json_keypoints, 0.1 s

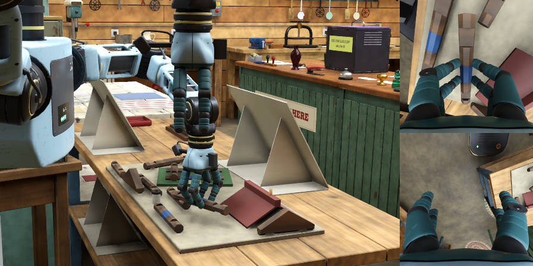R 377 -258 348, 0 0 -100, 0 100 0, 112, tips 19 -66 131, 19 66 131, -19 66 131, -19 -66 131. L 395 201 62, 0 0 -100, 69 72 0, 15, tips 19 15 129, 19 -16 130, -19 -16 130, -19 15 130. Base. Camera 384 -1210 516, 1 98 -20, 100 0 1
{"right": {"points": [376.9, -258.6, 468.2, 376.7, -324.1, 348.0, 376.6, -192.4, 348.4], "thumb": [18.6, -65.9, 131.2], "index": [18.6, 65.7, 131.2], "middle": [-18.6, 65.7, 131.2], "ring": [-18.6, -65.7, 131.2]}, "left": {"points": [394.4, 201.6, 181.9, 407.1, 213.7, 61.9, 382.7, 188.5, 61.9], "thumb": [18.6, 15.3, 129.4], "index": [18.6, -16.0, 130.2], "middle": [-18.6, -16.3, 130.2], "ring": [-18.6, 15.1, 130.1]}, "base": [0.0, 0.0, 0.000]}

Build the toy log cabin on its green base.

{"right": {"points": [376.7, -257.9, 468.4, 376.6, -323.6, 348.3, 376.6, -191.9, 348.4]}, "left": {"points": [390.6, 273.7, 186.4, 396.7, 282.8, 66.5, 385.3, 265.9, 66.4], "thumb": [18.6, -7.7, 117.2], "index": [18.6, 20.6, 106.4], "middle": [-18.6, 20.3, 106.4], "ring": [-18.6, -21.9, 106.1]}, "base": [0.0, -0.2, 0.000]}
